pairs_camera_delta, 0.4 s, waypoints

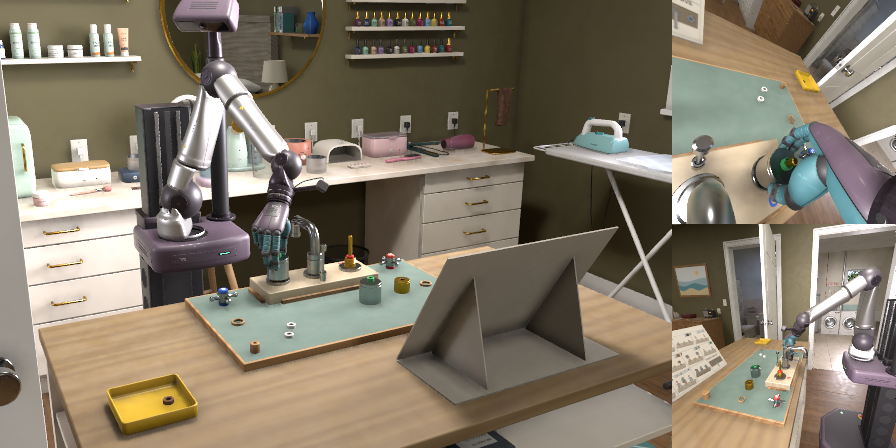R -140 87 1730, 0 96 28, -28 27 -92, 45, tips 15 16 124, 24 76 125, 6 76 125, -10 41 58, -21 40 53. Base. Camera 674, 1 -96 -28

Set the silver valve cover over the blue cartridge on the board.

position x=+0 y=-74 z=-21 grip=-15 thumb thumb_x=+1 thumb_y=+18 thumb_z=-3 index index_x=-1 index_y=-10 index_z=-2 middle middle_x=+0 middle_y=-9 middle_z=-3 ring ring_x=+0 ring_y=+1 ring_z=-2 little little_x=+0 little_y=+1 little_z=-2
